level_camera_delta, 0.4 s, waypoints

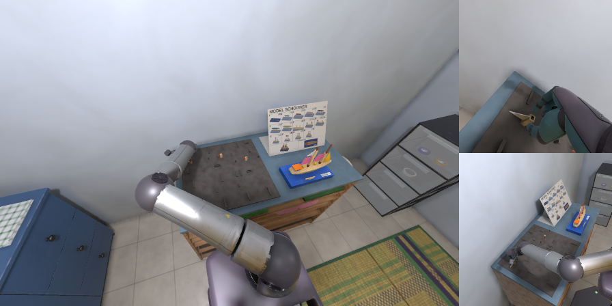R -238 752 639, -1 100 4, -25 -4 97, 12, tips 15 27 124, 15 66 125, 6 43 74, -10 40 66, -22 39 60. Base. Head -16 47. Camera 811, 0 74 67, 100 -1 0

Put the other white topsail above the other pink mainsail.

R500507500500500500499t500500500i499500500m500500500r500500500l500500500
